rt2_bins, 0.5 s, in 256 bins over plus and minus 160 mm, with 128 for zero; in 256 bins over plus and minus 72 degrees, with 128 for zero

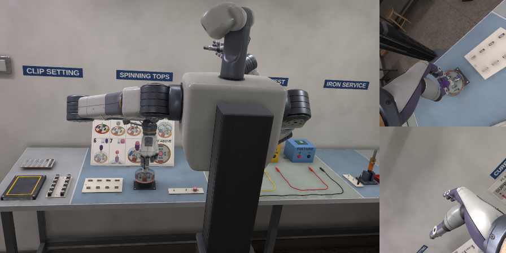R 570 -32 1431, 50 86 12, 86 -51 8, 96, tips 15 -12 123, 21 106 124, 4 106 125, -13 107 122, -28 104 102. L 420 243 916, 35 -3 -94, 93 -4 35, 14, tips 16 -32 124, 24 -60 125, 6 -62 125, -10 -43 56, -22 -42 51. Base. Camera -884 260 1594, 92 -14 -35, -13 -99 8

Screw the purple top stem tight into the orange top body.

0 128 128 128 128 128 128 0 128 128 128 128 128 128 128 128 128 128 128 128 128 128 128 129 128 128 128 128 56 254 127 128 128 128 128 128 128 128 128 128 128 128 128 128 128 128 128 128
